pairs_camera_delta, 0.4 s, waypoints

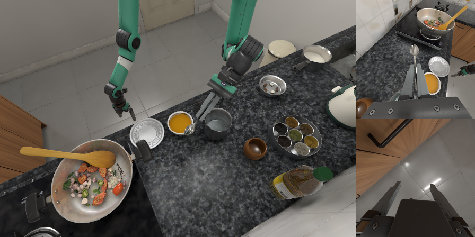R -298 -7 1050, 3 51 86, -96 -23 18, 80. L 77 -10 602, -51 77 37, -79 -60 15, 6. Base. Camera 1595, -5 -48 -87

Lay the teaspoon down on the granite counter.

R: position x=+0 y=+0 z=+0 rotation rx=+0.0 ry=-0.1 rz=+0.1 | L: position x=+148 y=-46 z=+65 rotation rx=-6.1 ry=+9.1 rz=-2.7 grip=-6
